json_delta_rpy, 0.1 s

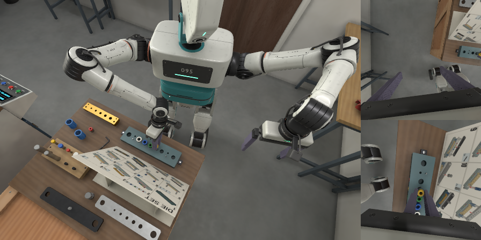R 385 -91 64, 26 -8 -96, 92 -27 27, 21. L 407 330 298, 0 0 -100, 0 -100 0, 128. Base. Camera 678 58 910, -47 -6 -88, -19 98 4

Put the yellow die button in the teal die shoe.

{"right": {"position": {"x": -0.6, "y": 0.8, "z": -2.0}, "grip": 0.00}}
